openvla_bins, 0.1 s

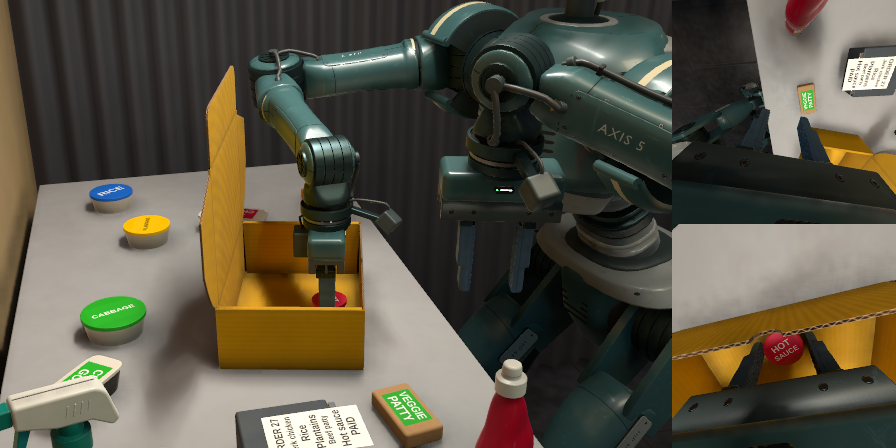R -12 110 1131, 0 92 39, -1 39 -92, 58. L 154 53 813, -1 89 46, -100 -3 4, 40. Base. Camera 577, 0 -92 -40

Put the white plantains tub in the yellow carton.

128 120 124 128 128 128 134 128 128 128 128 128 128 93 128 128 128
